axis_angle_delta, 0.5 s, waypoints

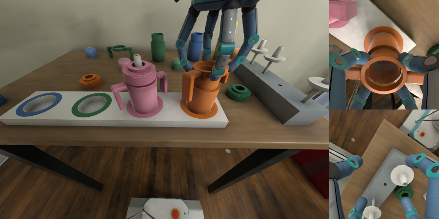R 346 -334 954, 0 0 -100, 20 98 0, 78, tips 0 -46 123, 46 0 123, 0 45 123, -45 0 123. L 357 -72 918, -8 -7 -99, 99 -6 -8, 56, tips 0 34 123, 34 0 123, 0 -35 123, -35 0 123. Base. Camera 158 3 1001, 71 2 -71, 3 -100 0

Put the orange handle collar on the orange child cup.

right position: 0.1 0.1 0.0; rotation: -0.40 0.92 -0.03 0.6; gripper: 7.8; thumb: 0.0 -0.1 0.0; index: 0.0 0.0 0.0; middle: 0.0 0.0 0.0; ring: -0.1 0.0 0.0
left position: -0.2 -0.2 -0.4; rotation: 0.67 -0.74 -0.07 6.3; gripper: 4.1; thumb: 0.0 -1.4 -0.5; index: -1.9 0.0 -0.6; middle: 0.0 2.1 -0.7; ring: 2.1 0.0 -0.7
